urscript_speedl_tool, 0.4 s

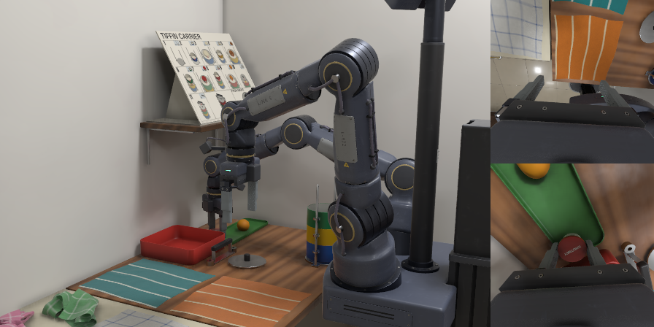R -87 596 1966, 0 100 0, 59 0 -81, 52. L -10 378 1417, 0 100 0, 47 0 88, 110. Base. Camera 625, 0 18 98, 100 -1 0

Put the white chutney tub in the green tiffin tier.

speedl(in_tool([0.004, 0.004, -0.037, 0.00, 0.00, 0.00]), a=5) # right
rq_move(139) # right
speedl(in_tool([0.000, 0.000, 0.000, 0.00, 0.00, 0.00]), a=5) # left
rq_move(0) # left
set_base([0.000, 0.000, 0.000])
